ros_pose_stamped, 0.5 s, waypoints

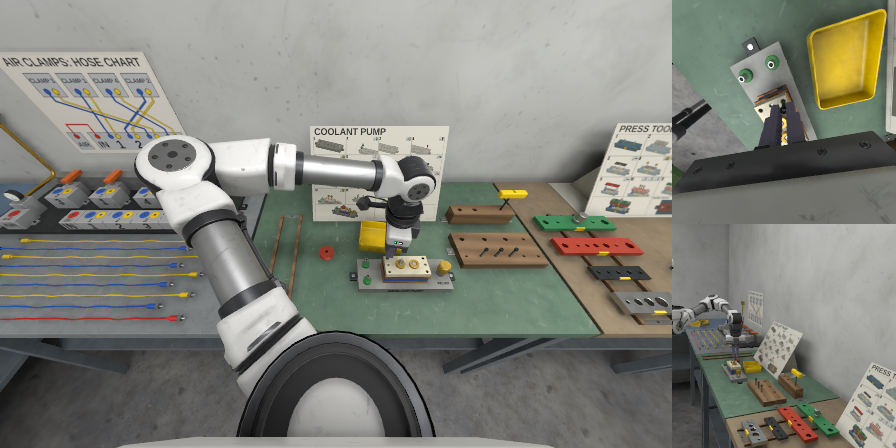R 575 -138 102, 0 0 -100, 98 -19 0, 8. Base. Head 0 49. Camera 248 0 577, 66 0 -75, 0 -100 0
pose: {position: {x: 0.5754, y: -0.1376, z: 0.1021}, orientation: {x: -0.771, y: -0.637, z: 0.001, w: 0.001}}
gripper: {position: 0.0084}
base: {forward: 0.0000, left: 0.0000, turn_left: 0.000}
head: {pan: 0.001, tilt: 0.850}

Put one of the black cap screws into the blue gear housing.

pose: {position: {x: 0.5748, y: -0.1377, z: 0.0803}, orientation: {x: -0.771, y: -0.637, z: 0.001, w: 0.000}}
gripper: {position: 0.0001}
base: {forward: 0.0000, left: -0.0002, turn_left: 0.000}
